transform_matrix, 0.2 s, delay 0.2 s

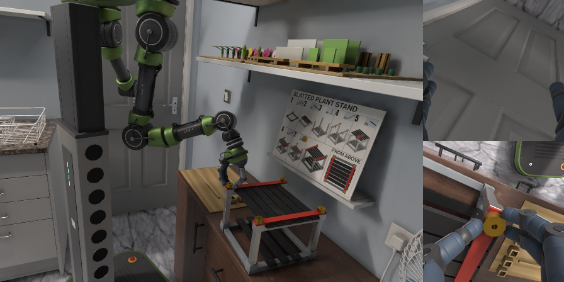R 246 -479 1010, -2 9 -100, -15 98 9, 21, tips 0 -20 145, 12 18 147, -12 18 147. L 531 686 1110, 33 34 -88, -94 6 -33, 126, tips 0 75 145, 12 -74 147, -12 -74 147. Base. Camera -440 -1066 1471, 66 68 -32, 73 -67 8
right matrix: -0.989 -0.149 -0.016 0.246 -0.150 0.984 0.092 -0.479 0.002 0.094 -0.996 1.010; gripper: 0.021; thumb: 0.000 -0.020 0.145; index: 0.012 0.018 0.147; middle: -0.012 0.018 0.147
left matrix: 0.060 -0.941 0.334 0.531 -0.937 0.062 0.343 0.686 -0.344 -0.333 -0.878 1.110; gripper: 0.126; thumb: 0.000 0.075 0.145; index: 0.012 -0.074 0.147; middle: -0.012 -0.074 0.147
base: 0.000 0.000 0.000

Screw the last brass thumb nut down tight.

right matrix: -1.000 0.030 -0.002 0.245 0.029 0.996 0.082 -0.480 0.004 0.082 -0.997 1.010; gripper: 0.003; thumb: 0.000 -0.012 0.142; index: 0.012 0.012 0.145; middle: -0.012 0.012 0.145
left matrix: 0.060 -0.941 0.334 0.531 -0.937 0.063 0.344 0.686 -0.345 -0.334 -0.877 1.110
